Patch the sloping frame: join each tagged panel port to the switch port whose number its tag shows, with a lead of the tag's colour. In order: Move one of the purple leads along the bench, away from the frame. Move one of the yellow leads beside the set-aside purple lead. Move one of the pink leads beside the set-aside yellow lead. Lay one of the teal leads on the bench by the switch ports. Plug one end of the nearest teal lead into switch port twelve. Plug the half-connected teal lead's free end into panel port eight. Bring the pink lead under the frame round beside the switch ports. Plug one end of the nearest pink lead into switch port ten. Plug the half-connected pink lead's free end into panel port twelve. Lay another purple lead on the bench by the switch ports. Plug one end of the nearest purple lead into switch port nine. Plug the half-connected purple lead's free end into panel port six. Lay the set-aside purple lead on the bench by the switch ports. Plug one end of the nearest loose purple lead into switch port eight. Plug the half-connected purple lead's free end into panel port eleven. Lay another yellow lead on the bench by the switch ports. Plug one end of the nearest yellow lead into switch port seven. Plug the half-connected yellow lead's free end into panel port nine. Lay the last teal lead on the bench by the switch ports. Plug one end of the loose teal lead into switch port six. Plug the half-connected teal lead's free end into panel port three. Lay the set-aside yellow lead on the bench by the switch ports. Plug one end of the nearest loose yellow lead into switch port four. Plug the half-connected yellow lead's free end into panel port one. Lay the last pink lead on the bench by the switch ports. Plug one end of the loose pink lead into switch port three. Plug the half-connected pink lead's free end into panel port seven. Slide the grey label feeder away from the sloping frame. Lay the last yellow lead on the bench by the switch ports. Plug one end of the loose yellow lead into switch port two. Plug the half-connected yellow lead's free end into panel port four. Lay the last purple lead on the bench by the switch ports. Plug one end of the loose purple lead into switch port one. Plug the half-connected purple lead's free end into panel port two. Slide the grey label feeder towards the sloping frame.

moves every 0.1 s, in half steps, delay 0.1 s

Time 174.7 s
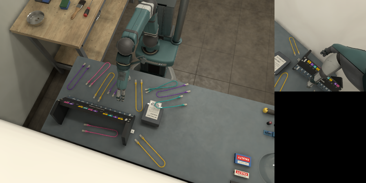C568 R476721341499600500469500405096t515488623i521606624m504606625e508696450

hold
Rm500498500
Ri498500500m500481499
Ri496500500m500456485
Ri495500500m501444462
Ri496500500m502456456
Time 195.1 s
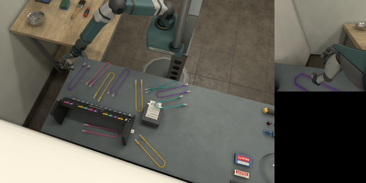C568 R361790411479573435412515545042t515507619i515586619m506543574e465696458

B429500502
B426500501
B426500501
B427500502
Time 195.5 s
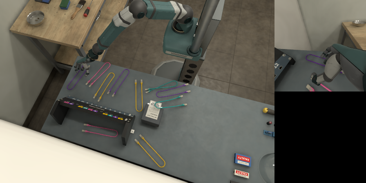C568 R389790401479573435412515545042t515507619i515586619m506543574e493696448

B429500502
R498500501 B431500501
B436500501
B441500501
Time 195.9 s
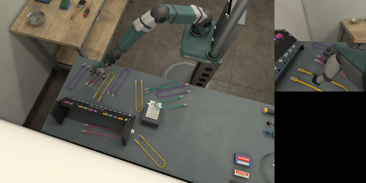C568 R421790390479573435412515545042t515507619i515586619m506543574e522696439

B446500501
B453500501
B461500501
B469500501
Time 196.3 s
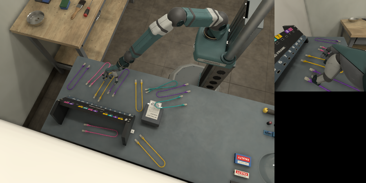C568 R442790383479573435412515544042t515507619i515586619m506543574e544696432

B477500501
B486500500
hold
hold
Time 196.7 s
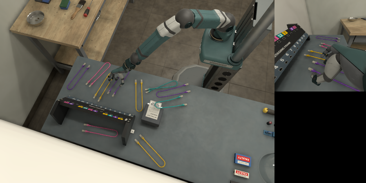C568 R451790380479573435412515544042t515507619i515586619m506543574e554696429

R498504501 B500500500
R499516503
R499530503
R495550504
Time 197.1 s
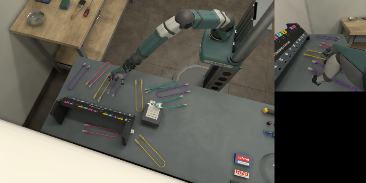C568 R450792381479573435412515544042t515507619i515586619m506543574e554697428

R495560504
R498554505500502500500
R498540505
R497522504
